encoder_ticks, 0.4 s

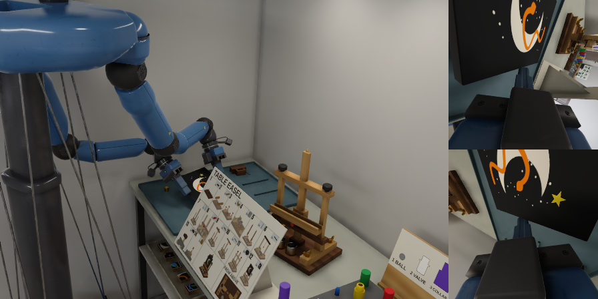R joints -8 29 60 -29 -102 -158, 565 -252 77, -15 -51 -85, 24 82 -53, 0. L joints -39 7 84 39 -64 17, 396 -198 73, 0 -73 -68, -22 -67 71, 0. Torso joints 727. Base. Camera -897 -1140 943, 79 47 -40, 53 -85 3
1952,2375,2730,1715,892,250,0,1609,2133,3001,2495,1323,2236,0,727,0,0,2048

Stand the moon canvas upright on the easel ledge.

2030,2391,2799,1841,831,303,0,1635,2219,3003,2409,1135,2151,0,727,0,0,2048
